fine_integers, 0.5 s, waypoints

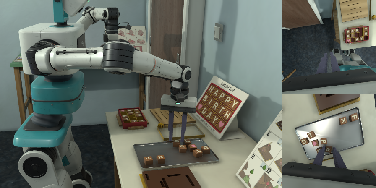R 527 -217 43, 0 0 -100, -96 28 0, 33. L 260 260 218, 0 0 -100, 16 -99 0, 14. Base. Camera 335 -1200 562, 5 94 -33, 100 -5 2
52712,-21677,4322,-18794,25148,12,3328,25970,25970,21800,-31304,-2505,-35,1350,0,0,0

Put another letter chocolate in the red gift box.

52698,-21693,3243,-18795,25148,10,3028,25989,25991,21802,-31307,-2512,-52,1350,9,-1,0
